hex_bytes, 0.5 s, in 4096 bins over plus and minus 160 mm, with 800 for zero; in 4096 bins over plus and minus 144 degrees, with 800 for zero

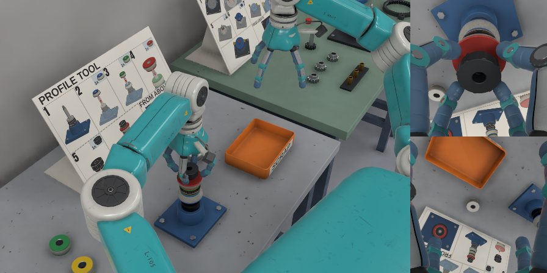R 170 654 994, 0 100 0, -71 0 -70, 126, tips 0 -73 123, 72 0 123, 0 72 123, -72 0 123. L -36 783 793, 1 100 0, -26 0 -96, 48, tips 0 31 123, 31 0 123, 0 -31 123, -31 0 123. Base. Camera 950, 0 65 76, 100 0 0

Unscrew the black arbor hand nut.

8008008008008008000008008008008008008008008008008008008008017F77FC800802805C008007A47FF7828007FF8008547FE83F8007FD800800800
